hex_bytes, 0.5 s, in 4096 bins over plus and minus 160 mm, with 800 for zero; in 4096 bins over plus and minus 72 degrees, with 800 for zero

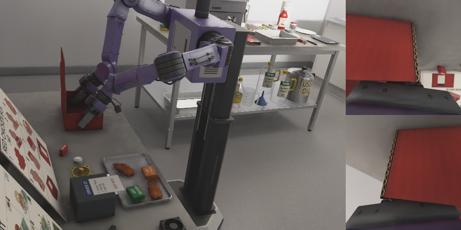R -359 723 1523, -68 73 -6, 33 23 -92, 22. L -278 728 1308, -56 78 -27, 31 -10 -95, 16. Base. Camera 1603, 6 44 90, 99 -13 0

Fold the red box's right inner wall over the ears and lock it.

8048008027FE7FE7FDC89800800800800800800FFF800800800
